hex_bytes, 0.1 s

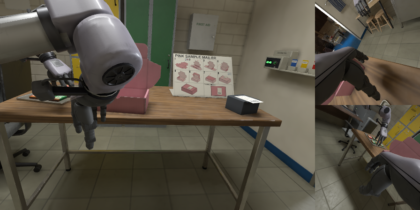R -150 195 325, -7 99 9, -57 -12 81, 50, tips 15 15 124, 23 79 126, 5 79 126, -14 80 121, -35 80 109. L -405 210 699, 8 99 15, -87 0 50, 96, tips 15 11 123, 26 -104 125, 5 -105 126, -11 -40 66, -27 -38 60. Base. Camera 1097, 2 33 94, 100 -6 0

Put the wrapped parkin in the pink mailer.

8008008008008008007AF80080080080080080080080080080080080080080080077391C8357B37B0737000800800800800800800800800800800800800800800800800800800
